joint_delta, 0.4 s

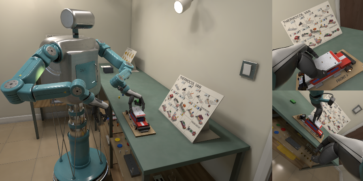R joints 33 62 -35 113 74 -60 -12, 447 -273 113, 0 0 -100, 69 72 0, 8, tips 16 30 124, 15 63 125, 7 44 75. L joints 67 1 -84 80 18 -96 126, 542 -27 90, 27 -22 -94, -71 -71 -5, 37, tips 16 -11 124, 15 -80 126, 6 -45 63. Torso joints 363. Base. Camera 971 -956 600, -40 85 -35, 90 44 4

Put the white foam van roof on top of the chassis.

R500500500500500500500499t500500500i500501500m500500500 L492512509506506518498485t501487499i501512499m500500500 B500500500
